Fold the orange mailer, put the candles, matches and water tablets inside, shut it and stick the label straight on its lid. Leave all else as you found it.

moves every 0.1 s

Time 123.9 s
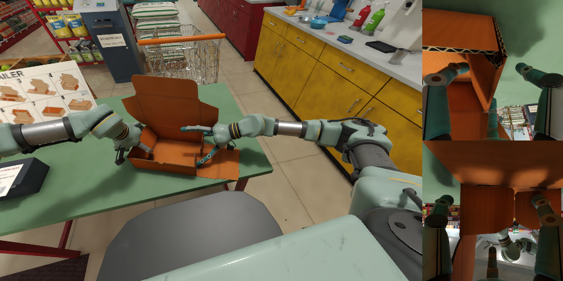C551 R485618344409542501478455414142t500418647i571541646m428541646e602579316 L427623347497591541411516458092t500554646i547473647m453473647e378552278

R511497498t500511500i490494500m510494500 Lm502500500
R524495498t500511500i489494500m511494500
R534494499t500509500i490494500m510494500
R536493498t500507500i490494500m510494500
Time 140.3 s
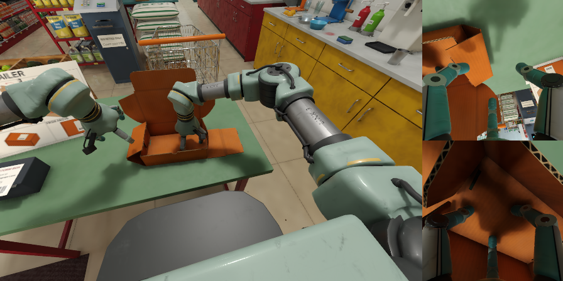C550 R478630354499600500402500478075t500454647i540522646m461523647e544551337 L420597339490591540412510455092t500554646i547473646m453473646e372543271

Rt500499500
Ri497501502 L501500500500502499500
Rm501503501 L498506502499516493500
L493512503499532486500
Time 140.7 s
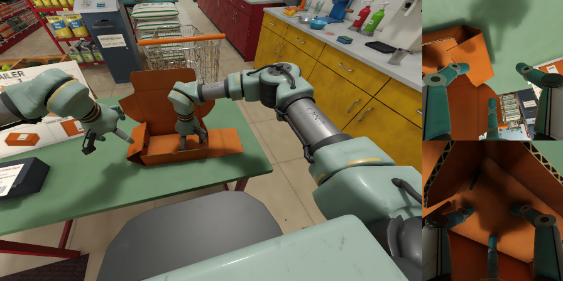C550 R478630354499600500402499478075t500454647i539523647m461523647e544552337 L420597340495592540409512460092t500554646i547473646m453473646e371545269

Ri497501501 L490517504501541483500
Rt500501500m500502500 L490515504505541482500e484521470
Rt500501500 L492515505507539483500e491517481
L492514505510536483500e495519487
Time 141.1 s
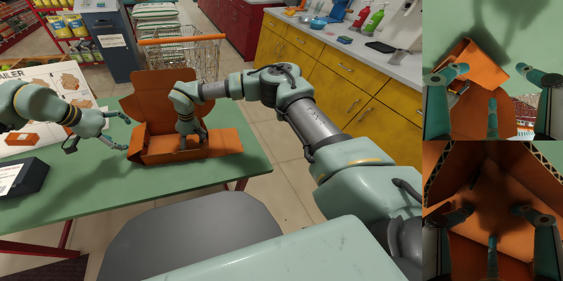C550 R478630354499600500402499478075t500454647i539522647m461523647e545552338 L419603341530588536405531503092t500554646i547473646m453473646e365553259

Rm501502500 L494514505511534483500e500526494
L493514504513532482500
Rt500501500 L494515504515532482500
L495515504518531481500e515537515
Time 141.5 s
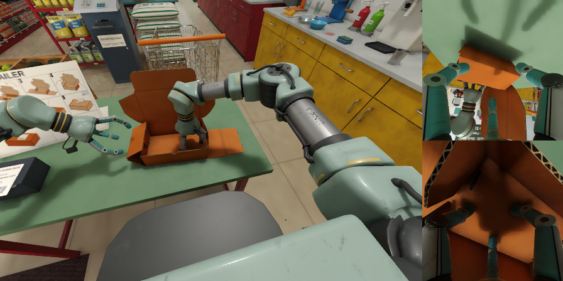C550 R478630354499600500403499478075t500454647i539523647m461523646e544552337 L416609342566571526428547551092t500554646i547473646m453473646e366563258

Rt500502500 L497516503519528481500e520540521
L498519502518524482500
Ri496501501 L503518502514517487500
L512513503508509493500
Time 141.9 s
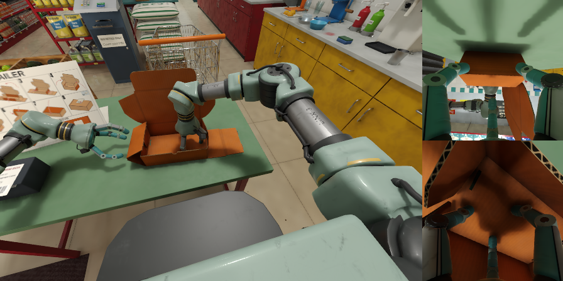C550 R478630354499600500403499478075t500454647i539523647m461523646e544552337 L415615343586549515460546579092t500554646i547473646m453473646e373575265

L520506503
L525502503501501502500
Rt500503500m502501501 L526500503500500506500
L528499504498500512500
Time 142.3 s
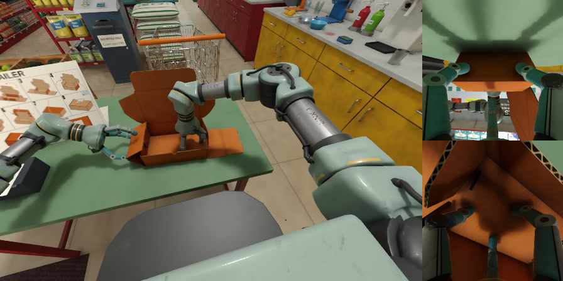C550 R478630354499600500403499478075t500454647i539523647m461523646e544552337 L423617344586549513462543582092t500554646i547473646m453473646e375577267

L529499504497500519500
Rt500503499 L531500505496500525500
Rt500502499 L526502504497500523500
L516501503498500515500
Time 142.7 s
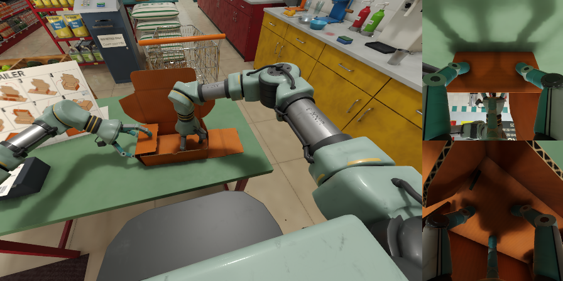C550 R478630354499600500403499478073t500457646i539522647m461523647e544552337 L433618346570571511452535580092t500554646i548473646m453473646e376571271

Rt500498501 Lt500499500
hold
hold
Rt500498500 Li498500501
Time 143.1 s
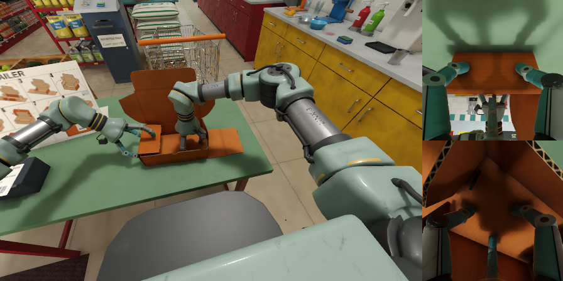C550 R478630354499600500403499478074t500456647i539522647m461522647e544552337 L434618346566575510450533580092t500554646i548473646m453473646e376570273

hold
Rt500498500 L504502500499500507500t500495500i495502500m505503500
Ri496501500 L507507500496500523500
L508509501495500532500t500495500m505503500
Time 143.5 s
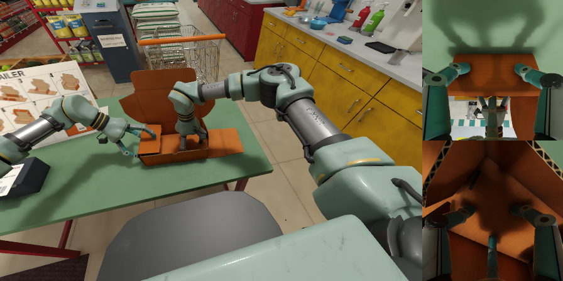C550 R478630354499600500403499478074t500455646i539522647m461522647e545552337 L434619346562578510448531580088t500552646i546474647m455474646e377567275

Rt500499500m503502500 L506506502496500528500t500495500i495502500m500501500
Ri496502501 L503505501498500519500t500495500i496502500
Rm503501501 L501504500498500513500t500495500i496502500
L501503499498500511500t500495500i496503500
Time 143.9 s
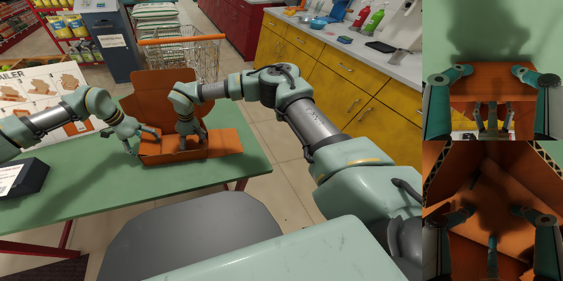C550 R478630354499600500403499478074t500456646i539523646m461523646e544552337 L435623346532594505440516579079t500546646i541476647m457475646e382560282

Rt500498501i495501501 L501502500498500510500t500495500i496503500
L501502500499500509500t500495500i496502500
L500502500499500508500t500495500i496502500
L500501500499500507500t500495500i496502500
